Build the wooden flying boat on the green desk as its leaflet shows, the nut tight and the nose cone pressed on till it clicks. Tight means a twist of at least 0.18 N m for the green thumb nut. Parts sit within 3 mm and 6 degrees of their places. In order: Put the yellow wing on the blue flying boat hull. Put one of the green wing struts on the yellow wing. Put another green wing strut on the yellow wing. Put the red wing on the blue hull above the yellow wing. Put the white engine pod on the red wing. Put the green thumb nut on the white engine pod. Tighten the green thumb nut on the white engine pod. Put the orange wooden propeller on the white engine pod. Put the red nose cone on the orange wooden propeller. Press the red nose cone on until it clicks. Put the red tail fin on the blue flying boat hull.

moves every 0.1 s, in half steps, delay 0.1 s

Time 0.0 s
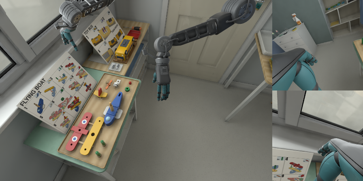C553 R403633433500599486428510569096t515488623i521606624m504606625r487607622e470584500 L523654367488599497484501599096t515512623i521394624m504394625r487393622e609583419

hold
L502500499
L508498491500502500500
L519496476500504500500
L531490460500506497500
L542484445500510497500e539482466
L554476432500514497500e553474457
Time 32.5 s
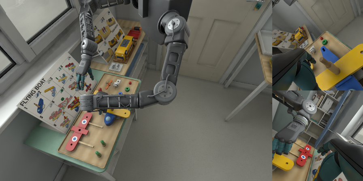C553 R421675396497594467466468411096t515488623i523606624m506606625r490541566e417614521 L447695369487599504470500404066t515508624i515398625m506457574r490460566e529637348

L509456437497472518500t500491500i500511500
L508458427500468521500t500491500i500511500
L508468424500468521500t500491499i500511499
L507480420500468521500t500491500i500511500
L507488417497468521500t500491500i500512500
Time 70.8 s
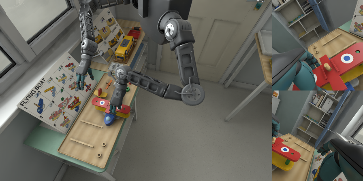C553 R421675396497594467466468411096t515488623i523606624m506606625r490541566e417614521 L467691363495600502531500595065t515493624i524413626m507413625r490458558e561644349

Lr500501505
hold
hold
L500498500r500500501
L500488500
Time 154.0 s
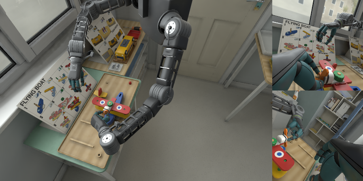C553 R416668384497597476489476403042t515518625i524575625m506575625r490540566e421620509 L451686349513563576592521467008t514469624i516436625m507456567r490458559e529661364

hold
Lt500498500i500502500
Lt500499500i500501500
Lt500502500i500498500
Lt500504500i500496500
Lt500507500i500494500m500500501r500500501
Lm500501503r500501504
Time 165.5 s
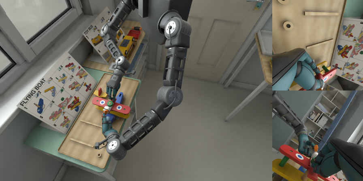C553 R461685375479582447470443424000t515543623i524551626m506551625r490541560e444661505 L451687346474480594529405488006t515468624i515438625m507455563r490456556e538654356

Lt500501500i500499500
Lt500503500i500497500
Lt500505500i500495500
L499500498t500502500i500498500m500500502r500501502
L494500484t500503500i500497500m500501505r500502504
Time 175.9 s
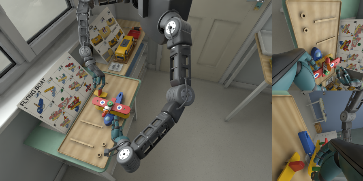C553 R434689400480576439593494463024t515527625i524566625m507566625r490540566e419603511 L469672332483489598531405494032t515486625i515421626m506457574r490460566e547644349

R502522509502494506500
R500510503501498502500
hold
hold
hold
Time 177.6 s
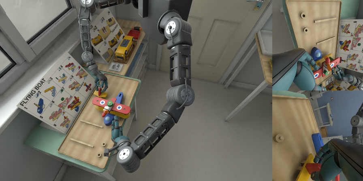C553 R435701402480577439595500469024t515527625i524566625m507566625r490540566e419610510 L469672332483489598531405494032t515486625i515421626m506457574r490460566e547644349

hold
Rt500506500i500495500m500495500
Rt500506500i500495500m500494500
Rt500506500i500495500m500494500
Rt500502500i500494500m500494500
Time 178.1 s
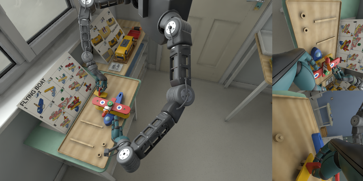C553 R435701402480577439595500469010t515535625i524560626m507560626r490540566e420610509 L469672332483489598531405494032t515486625i515421626m506457574r490460566e547644349

Rt501506498i499498499m499498499
Rt501513495i499496498m499496497r500500498
Rt502520493i498494497m499494496r500500497
Rt502519493i498491497m499492496
R500498500m499491496r500500497
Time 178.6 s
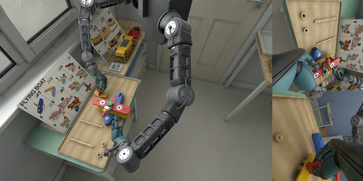C553 R435701402480577439595500469007t515537624i524559626m506559626r490540564e420610509 L469672332483489598531405494032t515486625i515421626m506457574r490460566e547644349

R500490500r500500497
R500480500m500491496r500500497
R500470500
R500468500r500501497
R500470500
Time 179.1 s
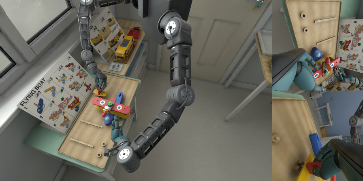C553 R435696402480577439595500469007t515537624i523559626m506559625r490540560e419607510 L469672332483489598531405494032t515486625i515421626m506457574r490460566e547644349

R500476500
R500486500500498500500i499490496r500501498
hold
hold
Rt501517494i498491497r499501499
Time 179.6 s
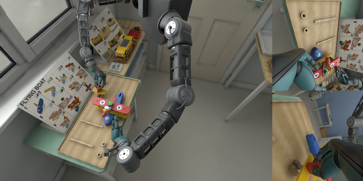C553 R434692402481577439595500469007t515537624i524558625m506559625r490542556e419603510 L469672332483489598531405494032t515486625i515421626m506457574r490460566e547644349

hold
R507496499
R516488497
R542482493500502500500
R570484489499502498500
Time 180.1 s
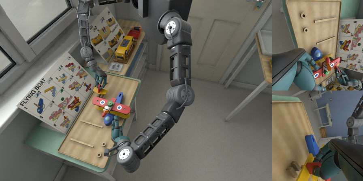C553 R436691402480577439595500469007t514537625i524559625m506559625r489543555e419602510 L469672332483489598531405494032t515486625i515421626m506457574r490460566e547644349

R595488487
R603492485499502496500
R604490486
R600490484497502497500
R580498489499502498500
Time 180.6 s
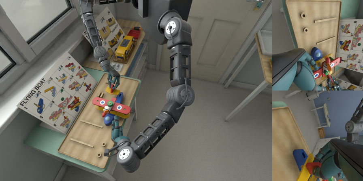C553 R460688399481577439595497468007t514537625i524559625m506559625r489543555e422598504 L469672332483489598531405494032t515486625i515421626m506457574r490460566e547644349

R552516492
R523522499
hold
R500504500
hold
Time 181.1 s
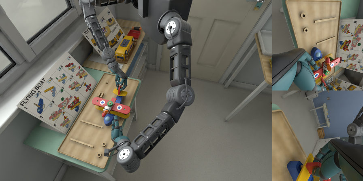C553 R469691397481576438594497467007t514537625i524559625m506559625r489543555e424600499 L469672332483489598531405494032t515486625i515421626m506457574r490460566e547644349

hold
R500504500502498499500
R499510498
R499514498
R500516500502500499500
R500516500
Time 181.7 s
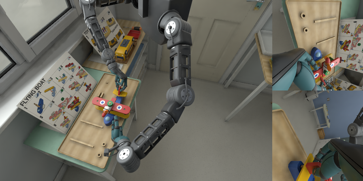C553 R469692397482577439595496468007t514537625i524559625m506559625r489543555e424601498 L469672332483489598531405494032t515486625i515421626m506457574r490460566e547644349

R500518500
R500516500
R500512500
hold
R500502500
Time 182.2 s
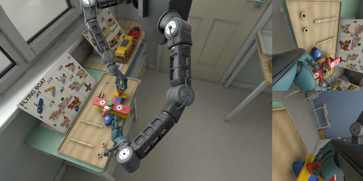C553 R469696397482577439594496467007t514537625i524558625m506559625r489543555e424605498 L469672332483489598531405494032t515486625i515421626m506457574r490460566e547644349

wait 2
Rt501509497i499495498m500495498
Rt501500500i500499500m500499500
Rt500498500i500502500m500502500
Rt500496500i500504500m500504500
Rt500491500i500509500m500509500r500499503
Ri500507500m500507500r501498506
Rt501496500i500503500m500503500r501497507
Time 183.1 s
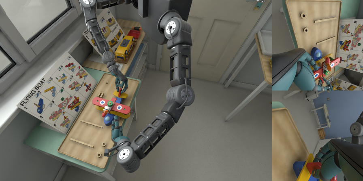C553 R469696397482577439594496467017t514531625i524563626m506563626r489543556e424605498 L469672332483489598531405494032t515486625i515421626m506457574r490460566e547644349

Rr500499506
Rr500500504
Rr500500503
hold
hold
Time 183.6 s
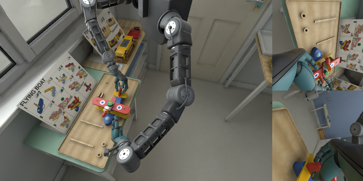C553 R469696397482577439594496467024t515527625i524566625m506567626r490540566e424605498 L469672332483489598531405494032t515486625i515421626m506457574r490460566e547644349

R500490500t500489500i500511500m500511500
R500476500t500487500i500513500m500513500
R502456511
R506438532
R509430550
R511430562
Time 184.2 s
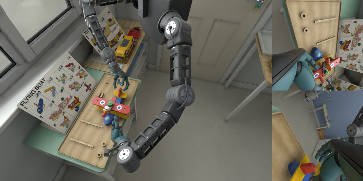C553 R470689399482577439594496467049t515515625i524579626m506579626r490540566e423597500 L469672331483489598531405494032t515486625i515421626m506457574r490460566e547644349

R510442557
R508456543
R505474524
R504488510
hold
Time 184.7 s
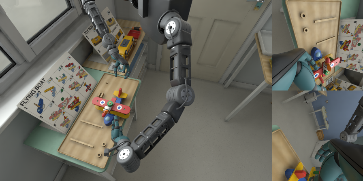C553 R472676411482577439594496467050t515514625i524579626m506579626r490540566e422584510 L469672332483488598531405494032t515486625i515421626m506457574r490460566e547644349

hold
hold
hold
hold
hold
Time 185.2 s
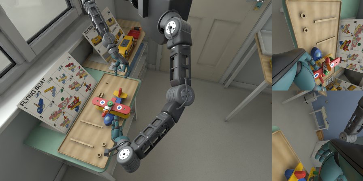C553 R472675412482577439594496467050t515514625i524579626m506579626r490540566e422584510 L469672332483489598531405494032t515486625i515421626m506457574r490460566e547644349

hold
hold
hold
hold
hold
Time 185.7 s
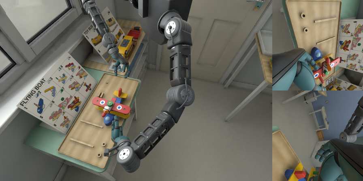C553 R472675412482577439594496467050t515514625i524579626m506579626r490540566e422584510 L469672332483489598531405494032t515486625i515421626m506457574r490460566e547644349

done
